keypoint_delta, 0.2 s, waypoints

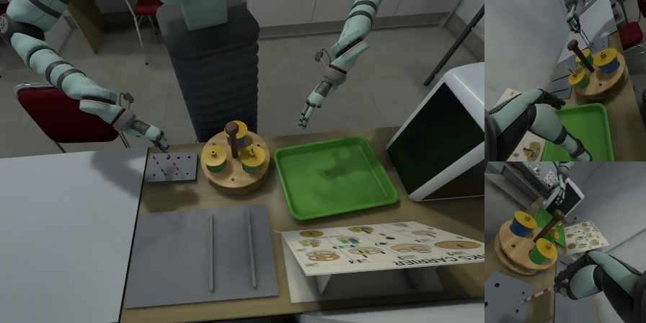R -264 570 409, 13 99 -5, 92 -14 -36, 0, tips 13 33 105, 20 43 106, 5 45 105. L 192 554 511, 0 100 0, 65 0 76, 81, tips 13 10 103, 17 -88 105, 3 -90 106. Base. Camera 756, -4 85 53, 100 4 0

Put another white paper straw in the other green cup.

R526465504500501499498501496t500501499i500499500m500499500 L500500500t500500500i500499500m500499500 B500500500
